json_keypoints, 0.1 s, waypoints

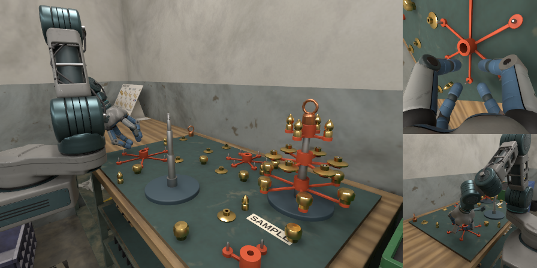R 416 121 77, 49 -29 -82, -14 90 -41, 50, tips 0 -35 158, 34 0 157, 0 34 157, -34 0 157. Base. Camera 87 -739 339, 61 75 -26, 78 -63 -1
{"arm": {"points": [356.7, 156.0, 175.6, 420.7, 89.4, 91.4, 410.8, 152.2, 63.0], "thumb": [0.0, -34.7, 157.6], "index": [33.9, 0.0, 157.5], "middle": [0.0, 33.9, 157.5], "ring": [-34.0, 0.0, 157.5]}, "base": [0.0, 0.0, 0.000]}

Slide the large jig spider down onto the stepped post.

{"arm": {"points": [366.1, 122.1, 180.0, 429.4, 56.0, 95.0, 420.3, 119.1, 67.5], "thumb": [0.0, -35.0, 157.7], "index": [33.4, 0.0, 157.2], "middle": [0.0, 33.4, 157.2], "ring": [-33.4, 0.0, 157.2]}}
